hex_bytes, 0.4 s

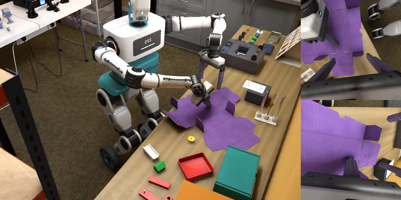R 352 1047 1197, 45 83 32, 68 -55 48, 0. L 359 964 1300, 3 100 -8, -58 9 81, 127. Base. Camera 1064, 2 65 76, 100 -2 0

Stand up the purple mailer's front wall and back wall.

800800800800800800FF27C67BE92D80280081F020800800800
